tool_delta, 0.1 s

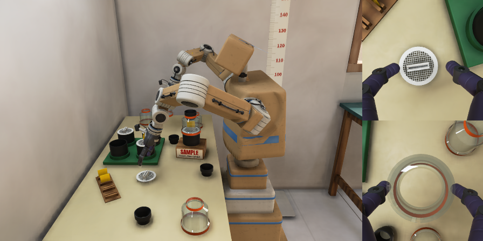R -119 510 1533, -41 91 1, 1 0 100, 84, tips 0 -53 146, 0 48 147. L -183 575 1008, -36 92 14, 33 -1 94, 65, tips 0 41 146, 0 -40 146. Base. Camera 1431, -2 37 93, 100 4 0

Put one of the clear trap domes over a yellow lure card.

R521454487501500500485t500520499i500473496 L483490529505502491501t500500500i500500500 B500500500
